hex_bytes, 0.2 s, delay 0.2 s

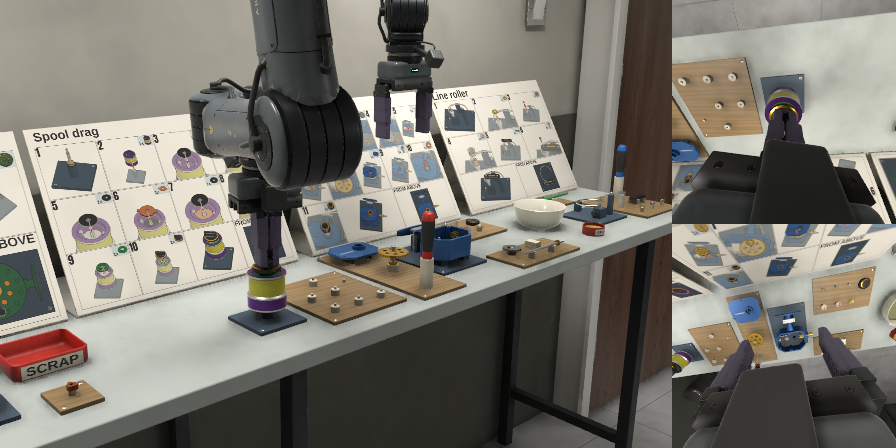R 124 222 1458, 0 100 0, 75 0 66, 94. L -99 353 1099, 0 100 0, -90 0 -43, 7. Camera 1254, 0 27 96, 100 0 0

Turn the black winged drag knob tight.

800800800800800800000800800800800800800834
